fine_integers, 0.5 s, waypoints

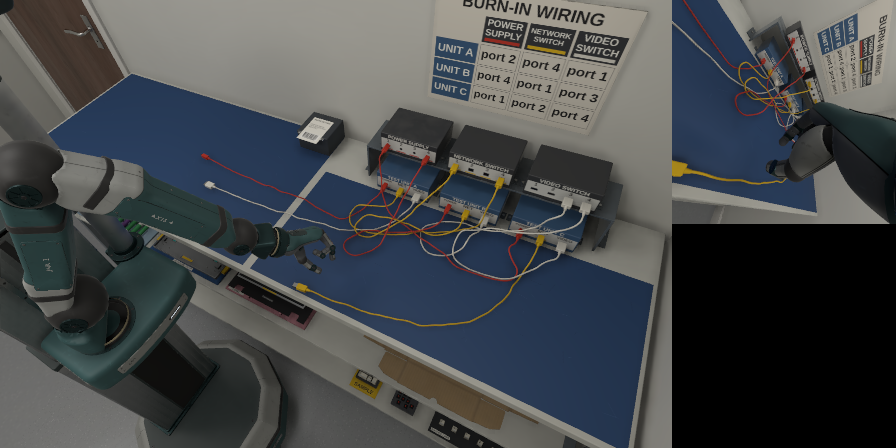R 407 372 989, 44 0 -90, 29 95 14, 17, tips 15 24 125, 15 69 125, 7 43 74. Base. Camera 775 -38 1819, -38 49 -78, 86 50 -10
40730,37205,98880,4431,26594,1049,1665,1507,2443,12466,1492,6883,12542,663,4334,7434,0,0,0

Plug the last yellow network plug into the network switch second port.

39492,32423,97395,1283,25080,-431,1681,1517,2421,12468,1564,6876,12545,657,4298,7402,-2,0,4
